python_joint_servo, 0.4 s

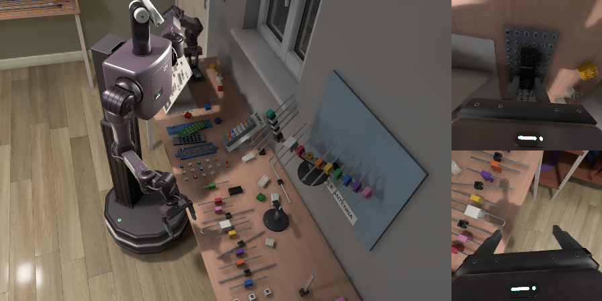R joints -7 -5 36 120 -40 -80 28, 436 -399 109, 45 -19 -87, -39 -92 0, 110. L joints 90 119 -139 51 -52 44 -15, -36 707 47, 20 -19 -96, 71 71 1, 30. Torso joints 746. Base. Camera 797 -1141 1448, -20 66 -73, 92 37 9
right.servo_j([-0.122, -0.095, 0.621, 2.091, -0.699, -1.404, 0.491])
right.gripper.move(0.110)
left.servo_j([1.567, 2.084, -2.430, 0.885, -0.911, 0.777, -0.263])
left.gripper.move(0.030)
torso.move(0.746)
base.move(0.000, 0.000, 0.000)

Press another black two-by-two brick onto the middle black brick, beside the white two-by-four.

right.servo_j([-0.120, -0.096, 0.623, 2.089, -0.700, -1.403, 0.490])
left.servo_j([1.573, 2.082, -2.437, 0.883, -0.909, 0.776, -0.261])
left.gripper.move(0.050)
